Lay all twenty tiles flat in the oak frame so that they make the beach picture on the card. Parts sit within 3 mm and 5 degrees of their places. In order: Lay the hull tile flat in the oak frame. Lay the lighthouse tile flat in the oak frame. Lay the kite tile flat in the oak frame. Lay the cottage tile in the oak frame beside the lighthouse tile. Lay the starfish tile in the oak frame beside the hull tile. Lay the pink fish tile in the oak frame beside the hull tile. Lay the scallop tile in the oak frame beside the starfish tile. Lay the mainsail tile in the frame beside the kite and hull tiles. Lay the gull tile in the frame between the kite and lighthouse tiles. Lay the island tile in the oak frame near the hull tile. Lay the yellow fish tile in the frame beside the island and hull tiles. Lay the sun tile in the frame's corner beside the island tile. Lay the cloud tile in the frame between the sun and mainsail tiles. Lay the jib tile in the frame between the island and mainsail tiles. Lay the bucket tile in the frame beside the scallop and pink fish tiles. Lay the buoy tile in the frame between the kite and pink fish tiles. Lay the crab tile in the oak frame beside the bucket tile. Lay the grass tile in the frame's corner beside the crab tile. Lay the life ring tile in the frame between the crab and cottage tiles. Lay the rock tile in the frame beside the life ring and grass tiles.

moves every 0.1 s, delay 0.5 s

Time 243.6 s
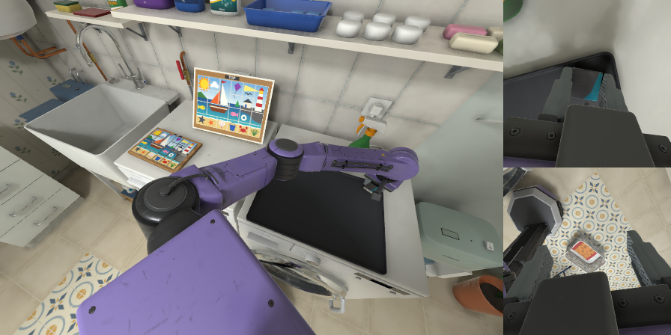C553 R629540156500600500564500424094e569510209 L617649341526593524568500426037e519589324 E550552

L500482500
L499471500e498491506
L496465501500501500500e494490510
L487466503500502500500
L476469507500504500500
L459478512500507500500
L442486516500510500500e441502548
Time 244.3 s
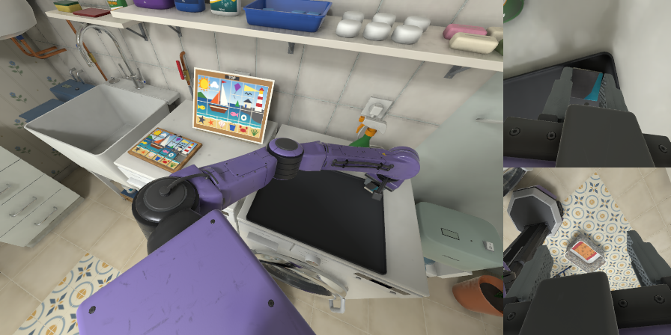C553 R629540156500600500564500424094e569510209 L617647341526593524568500427037e519589325 E550552

L427493520500513501500e427506549
L417497521499515501500e416506545
L412500522499515501500e410505537
L410501522499515501500e406501528
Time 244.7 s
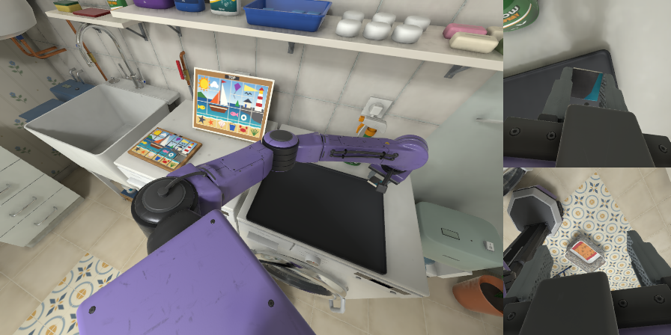C553 R629540156500600500564500424094e569510209 L614636341527593524566500425037e515585330 E550552

L409501520500515501500e405498518
L408501520500516501500e404494508
L408501519500516501500e404488499
L408501519500516501500e404483489
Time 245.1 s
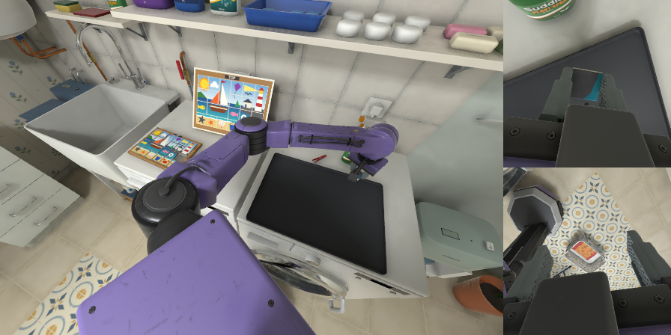C553 R629540156500600500564500424094e569510209 L598633346530593522558500419037e495586345 E550552

L408501517499516501500
L408500517499516501500
L408500516499516501500
L408500516500516501500
